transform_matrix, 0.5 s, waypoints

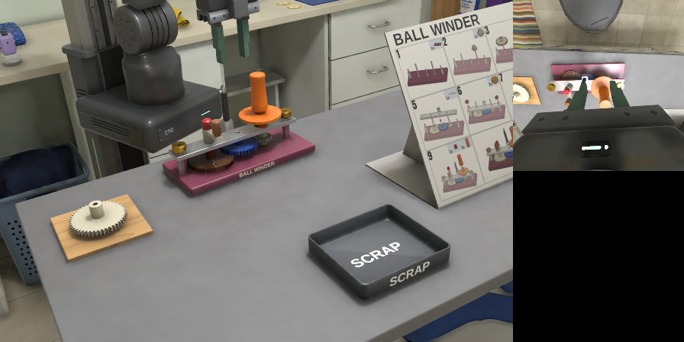R 427 -94 199, 0 1 -100, 26 97 1, 42. Camera 1176 -895 543, -58 65 -48, 77 63 -7
matrix: -0.967 0.255 -0.001 0.427 0.255 0.967 0.008 -0.094 0.003 0.007 -1.000 0.199; gripper: 0.042

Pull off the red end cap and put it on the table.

matrix: -0.949 0.314 0.000 0.452 0.314 0.949 0.001 -0.198 0.001 0.000 -1.000 0.167
